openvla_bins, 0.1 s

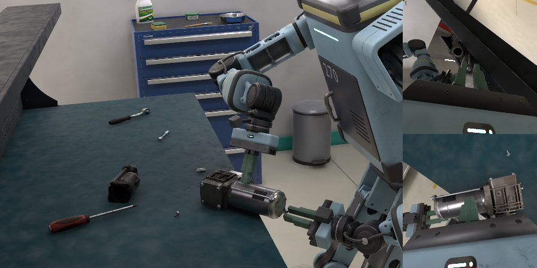R 112 113 1458, -22 98 -2, -82 -17 55, 0. L 224 201 1452, -81 -17 56, -52 67 -53, 16. Base. Camera 697, -5 -94 -34

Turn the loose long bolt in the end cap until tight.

128 128 128 128 128 128 0 128 127 128 163 136 105 40 128 128 128
